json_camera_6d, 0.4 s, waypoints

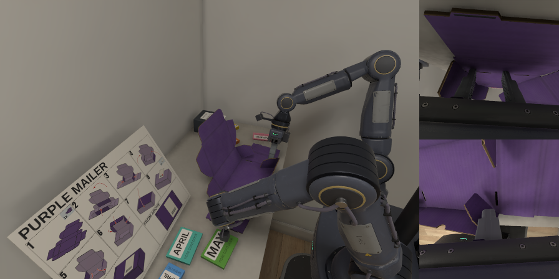R 247 71 939, -18 94 28, 43 -18 89, 0. L 116 211 797, 38 15 91, -87 -27 41, 42. Base. Camera 628, 0 -84 -54
{"right": {"position": [0.247, 0.071, 0.939], "rotation": [-0.888, -0.274, 0.370, 0.426, -0.183, 0.886], "gripper": 0.000}, "left": {"position": [0.116, 0.211, 0.797], "rotation": [-0.307, 0.951, -0.031, -0.873, -0.268, 0.407], "gripper": 0.042}, "base": [0.000, 0.000, 0.000]}

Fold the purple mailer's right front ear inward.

{"right": {"position": [0.252, 0.098, 0.911], "rotation": [-0.887, -0.254, 0.385, 0.437, -0.196, 0.878], "gripper": 0.000}, "left": {"position": [0.117, 0.219, 0.801], "rotation": [-0.315, 0.948, -0.052, -0.872, -0.268, 0.409], "gripper": 0.042}, "base": [0.000, 0.000, 0.000]}
